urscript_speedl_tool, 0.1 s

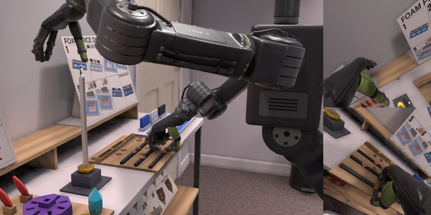R 7 381 1023, -3 100 1, -94 -3 34, 17, tips 17 24 106, 17 70 108, 7 43 74, -10 41 66, -21 39 59. L -253 71 889, 0 100 0, 95 0 -31, 96, tips 15 12 123, 21 -106 124, 4 -106 125, -13 -107 122, -28 -104 102. Base. Camera 395, 0 22 97, 100 -1 0

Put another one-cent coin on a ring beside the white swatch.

speedl(in_tool([0.000, 0.000, 0.000, 0.00, 0.00, 0.00]), a=5) # right
rq_move(209) # right
set_thumb([0.000, 0.000, 0.000]) # right
set_index([0.000, 0.000, 0.000]) # right
set_middle([0.000, 0.000, 0.000]) # right
set_ring([0.000, 0.000, 0.000]) # right
set_little([0.000, 0.000, 0.000]) # right
speedl(in_tool([0.000, 0.000, 0.000, 0.00, 0.00, 0.00]), a=5) # left
rq_move(0) # left
set_thumb([0.000, 0.000, 0.000]) # left
set_index([0.000, 0.000, 0.000]) # left
set_middle([0.000, 0.000, 0.000]) # left
set_ring([0.000, 0.000, 0.000]) # left
set_little([0.000, 0.000, 0.000]) # left
set_base([0.000, 0.000, 0.00])
